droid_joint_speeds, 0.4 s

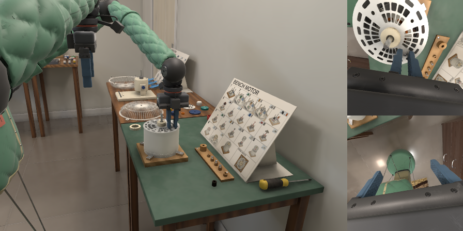R joints 127 54 -87 132 -51 99 -98, 454 -183 368, 0 0 -100, 0 -100 0, 110. L joints 126 21 -125 104 120 -64 159, 729 -6 139, 0 0 -100, 100 4 0, 14. Torso joints 516. Camera 511 -947 540, 21 91 -35, 98 -22 3

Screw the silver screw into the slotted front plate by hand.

[0.00, 0.00, 0.00, 0.00, 0.00, 0.00, 0.00, 0.00, 0.00, 0.00, 0.00, 0.00, 0.00, 0.00, 0.00, 1.00, 0.000]
